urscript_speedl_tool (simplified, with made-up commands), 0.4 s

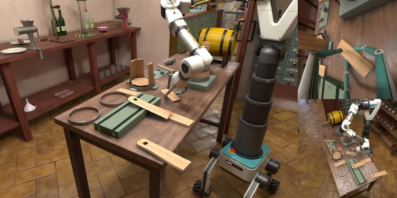R 117 493 1063, -23 73 64, 31 68 -66, 47, tips 0 -25 198, 30 13 199, -29 13 199. Base. Camera 517, 0 45 89, 100 0 0

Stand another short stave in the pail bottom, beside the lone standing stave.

speedl(in_tool([-0.002, -0.012, -0.003, 0.00, -0.02, -0.02]), a=5)
rq_move(140)
set_thumb([0.000, -0.053, 0.003])
set_index([0.050, 0.029, 0.008])
set_middle([-0.055, 0.032, 0.005])
set_base([0.000, 0.000, 0.000])
